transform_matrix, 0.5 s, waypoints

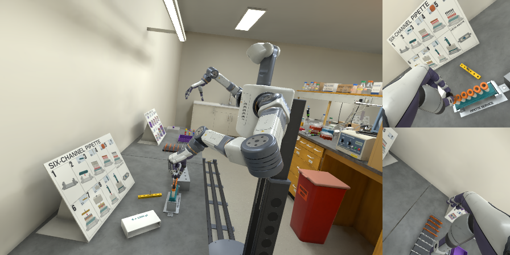R 376 -409 462, 0 0 -100, 100 0 0, 96, tips 15 -12 123, 21 106 124, 4 106 125, -13 107 122, -28 104 102. L 445 215 158, 0 0 -100, -100 -5 0, 2, tips 15 -34 124, 16 -57 126, 6 -45 65, -10 -41 58, -22 -42 52. Base. Camera 434 1026 565, -4 -98 -22, -99 2 12
right matrix: 0.000 1.000 0.001 0.376 1.000 0.000 0.000 -0.409 0.000 0.001 -1.000 0.462; gripper: 0.096; thumb: 0.015 -0.012 0.123; index: 0.021 0.106 0.124; middle: 0.004 0.106 0.125; ring: -0.013 0.107 0.122; little: -0.028 0.104 0.102
left matrix: 0.049 -0.999 -0.002 0.445 -0.999 -0.049 -0.002 0.215 0.001 0.002 -1.000 0.158; gripper: 0.002; thumb: 0.015 -0.034 0.124; index: 0.016 -0.057 0.126; middle: 0.006 -0.045 0.065; ring: -0.010 -0.041 0.058; little: -0.022 -0.042 0.052
base: 0.000 0.000 0.000

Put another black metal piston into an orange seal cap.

left matrix: 0.049 -0.999 -0.018 0.446 -0.999 -0.049 0.009 0.215 -0.010 0.017 -1.000 0.131; gripper: 0.001; thumb: 0.015 -0.042 0.122; index: 0.017 -0.049 0.123; middle: 0.006 -0.045 0.064; little: -0.021 -0.041 0.052
